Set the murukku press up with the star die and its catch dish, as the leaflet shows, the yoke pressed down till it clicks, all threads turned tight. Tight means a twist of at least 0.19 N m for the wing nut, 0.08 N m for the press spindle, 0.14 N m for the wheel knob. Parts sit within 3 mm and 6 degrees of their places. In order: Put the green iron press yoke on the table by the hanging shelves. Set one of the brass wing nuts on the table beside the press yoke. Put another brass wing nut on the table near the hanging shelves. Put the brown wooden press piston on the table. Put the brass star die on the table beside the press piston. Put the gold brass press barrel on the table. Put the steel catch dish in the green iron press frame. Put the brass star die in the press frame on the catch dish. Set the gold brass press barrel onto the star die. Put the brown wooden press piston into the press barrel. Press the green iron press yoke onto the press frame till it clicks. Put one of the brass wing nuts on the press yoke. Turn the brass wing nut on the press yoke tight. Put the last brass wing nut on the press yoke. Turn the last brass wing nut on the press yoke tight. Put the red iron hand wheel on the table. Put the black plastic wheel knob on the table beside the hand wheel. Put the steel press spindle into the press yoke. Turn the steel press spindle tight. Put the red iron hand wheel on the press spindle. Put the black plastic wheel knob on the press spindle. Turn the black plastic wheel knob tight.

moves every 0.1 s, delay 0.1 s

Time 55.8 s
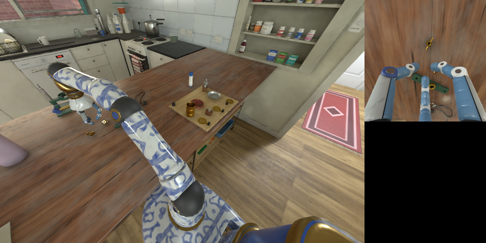C546 R385614367496600501471498596025t500479645i517510645m483510645e454566325 E454546

R559484524504508503500
R560486523507511505500
R561489521509513506500m499500500
R561490520510514507500
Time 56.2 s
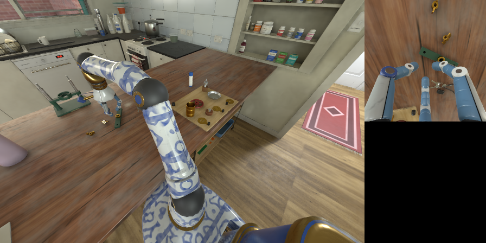C546 R409607376491599509484489598034t500475647i521512647m479513647e477549323 E454546

R562491520510516508500
R562492519509516507500
R561494518506517505500
R562495517503518503500
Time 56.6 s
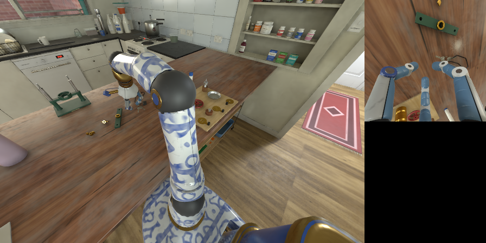C546 R438604386484595527511475596034t500475647i522512647m479512647e496536304 E454546

R562495517501518502500
R563495516500518501500
R563496515499519500500
R564497513499519500500
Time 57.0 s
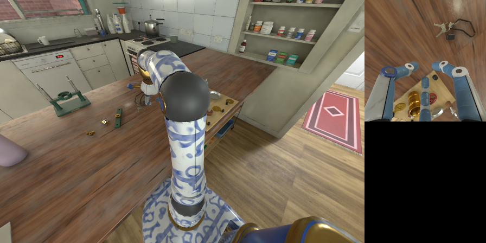C546 R462602392488594531534474591034t500475647i522512647m479512647e500534298 E454546

R563499512498519499500
R563499512497518498500
R563500511495518497500
R563501510495517496500
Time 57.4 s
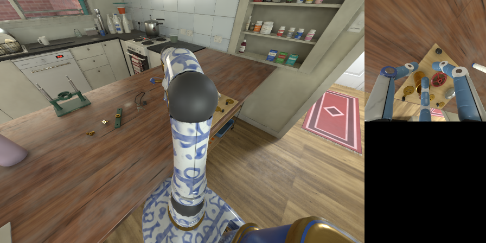C546 R488601397497595530556477579034t500475647i522512647m479512647e503534298 E454546

R564502509495517495500e514505516
R564504507495516496500
R565507506496514497500
R563510504497512497500
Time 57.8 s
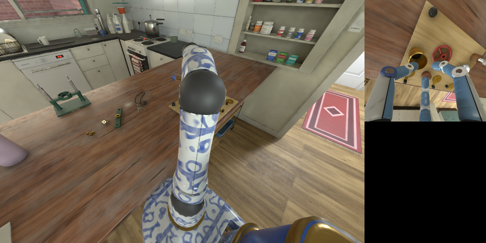C546 R516603399508597522573480565034t500475647i522512647m479512647e508536304 E454546

R559514502499509498500
R553519501500506499500
R537522500
R522523500
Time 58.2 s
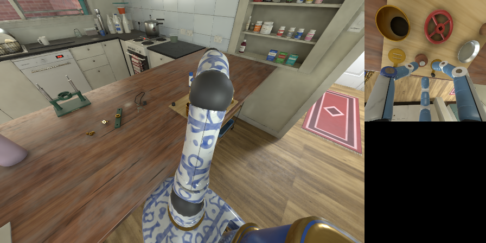C546 R539610400512598518580480557034t500475647i522512647m479512647e514538309 E454546

R509514500
hold
R500501500
R499500500
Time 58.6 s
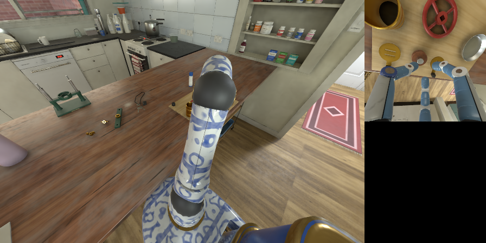C546 R543615400512598519580479557034t500475647i522512647m479512647e516539311 E454546

hold
hold
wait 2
R500510499
R500520498
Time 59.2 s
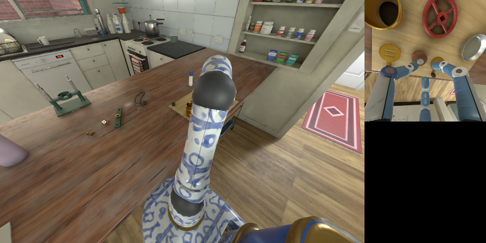C546 R543616400512597519579479557034t500475647i522512647m479512647e516539311 E454546

R500522498
R500518499
R500515499
R500514500t500503500i497498500m503499500
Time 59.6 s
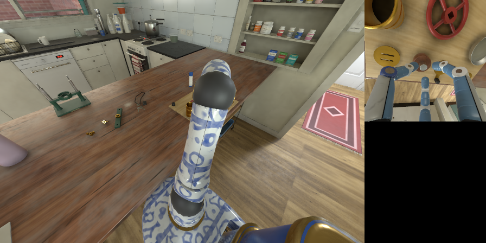C546 R543624400512597519579479557034t500475647i522512647m479512647e517540312 E454546

R500509500501501500500t500505500i495497500m504497500
Rt500505500m504497500
R500500500500500500500t500505500i495497500m505497500
Rt500499500i495497500m505498500
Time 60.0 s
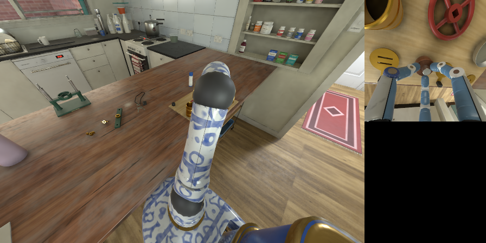C546 R543627399512597519580479556025t500480647i517510647m482510647e517540312 E454546

Rt500499500i495497500m505498500
Ri499499500m505497500
Rt500506498i494497497m506497497
Rt500511496i487493493m512493493
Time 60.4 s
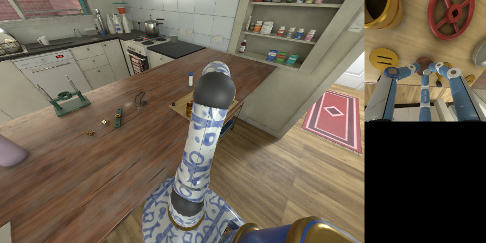C546 R543627400512597519580479557021t500479647i515508648m486508648e517540313 E454546

Rt500515493i482491489m516491489
Rt500514494
Rt500508496
R500498500t500507497m516495492
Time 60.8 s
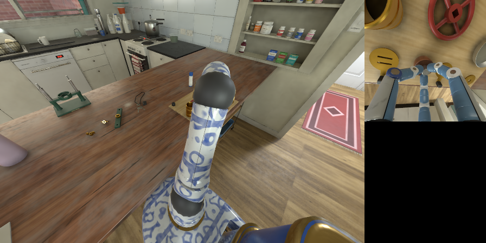C546 R543627399512597519580479557012t500487644i514505646m486504645e517540312 E454546

R500491499
R500484499
R500479500i484494491
R500477500
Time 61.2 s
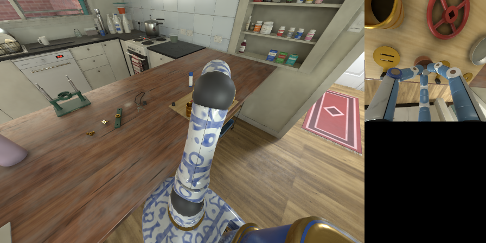C546 R543621399512597519580479556012t500487644i514505646m486505646e516539311 E454546

R499477500
R499479500
R500487500
hold
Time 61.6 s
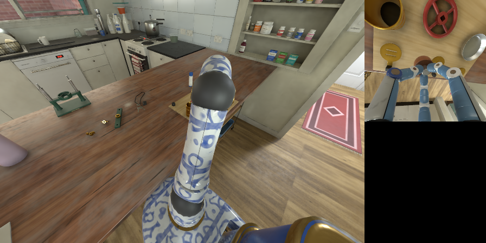C546 R543613399512597519580479557012t500487644i514505646m486505646e515539310 E454546

hold
hold
R493488500500498500500
R485476500500496500500
R469472499500493500500m517496491
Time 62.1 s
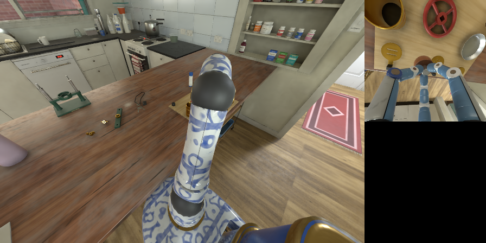C546 R542612399512597519579479557012t500487644i514505646m486505646e515538309 E454546

R454476497501491501500
R442481495502489501500
R437486493503487502500
R436491491503486502500
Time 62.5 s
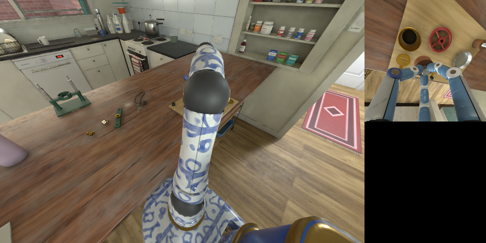C546 R524601399509597522572478566012t500487644i514505646m487505646e510536304 E454546

R436494489503485502500
R435496487504484503500
R436497487504483503500
R436499485502482502500
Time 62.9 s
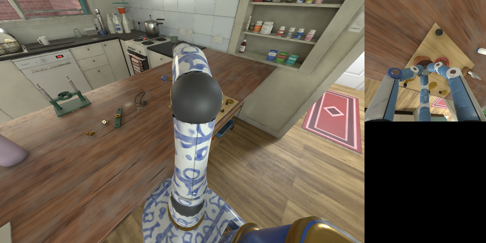C546 R497599395501596528557476579012t500487644i514505646m487505646e504533296 E454546

R435500484501482502500
R436501483501482501500i483495491
R437502483501482501500
R437504482500482500500
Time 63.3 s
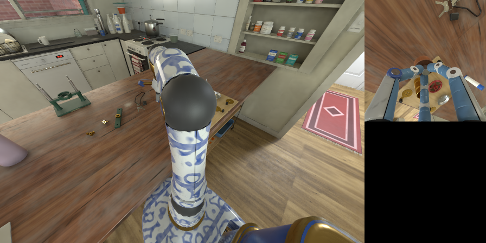C546 R467599387491595530532474591012t500487644i514505646m487505646e500533292 E454546

R438504481500481500500
R438505479501481500500e495502511
R438505478501482500500
R439506479500483500500
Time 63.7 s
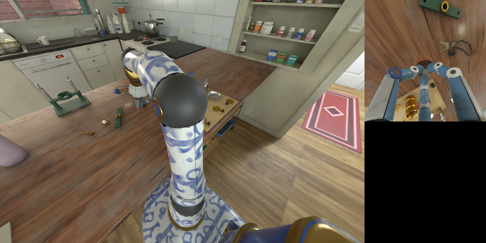C546 R443600380485595528509473596012t500487644i514506646m487505646e498533295 E454546

R438507478499482499500
R440508478499483498500
R440508477498484498500
R440509476498485497500
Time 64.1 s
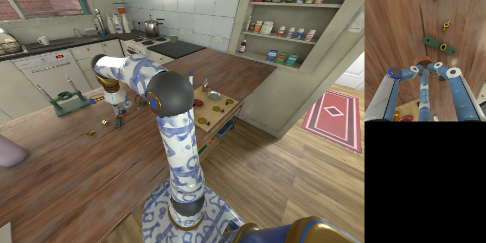C546 R417603371481596523484474595012t500487644i514506646m487505646e491537305 E454546

R440511475498485497500
R440512474499486497500
R441514474499487497500
R441516474500489497500
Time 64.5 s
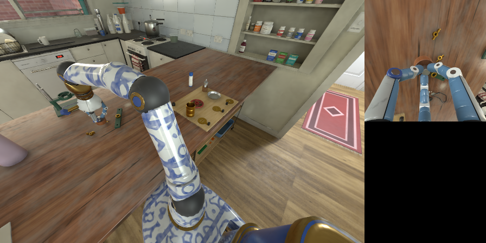C546 R392608361482597516463478590012t500487644i514506646m487505646e476545315 E454546

R443519474501490498500e453532507
R447523475501493500500i483495491m518497491
R454526479
R466528484
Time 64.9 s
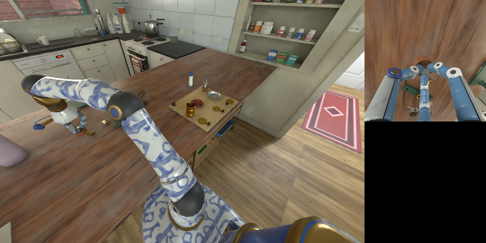C546 R366617349484598513450480584012t500487644i514506646m487506646e452562317 E454546

R480526490i483496491m517496491
R492514497
R498505499
Ri482495491
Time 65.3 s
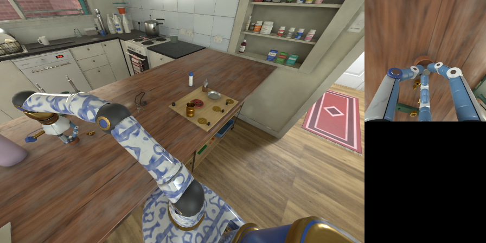C546 R358626345484598514450480584012t500488644i514506646m487506646e447566317 E454546

hold
hold
hold
hold
R500505500
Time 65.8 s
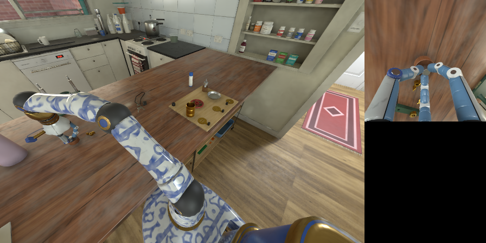C546 R358626345483598514450479584012t500488644i514506646m487506646e448565317 E454546

R500509500500500501500
R500510500
R501506500
R501504500
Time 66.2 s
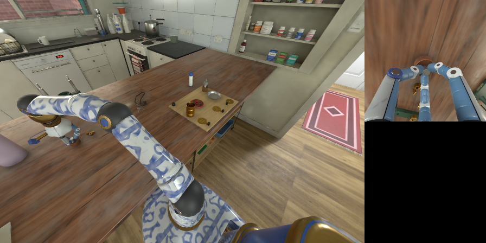C546 R358630345482597514450479584012t500488644i514506646m487506646e448565317 E454546

Ri482496491
R500501501t500505497
hold
Rt500504498i487496494m513496494
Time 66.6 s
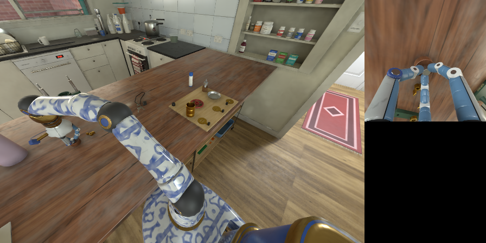C546 R358630345482597514450479584012t500488644i514506646m487506646e448565317 E454546

Rt500501499i495499498m505499498
Rt500499500i501500500m499500500
Rt500499500i501501500m499501500
Rt500498500i501501500m499501500
Rm499501500
R500498500
R500490500
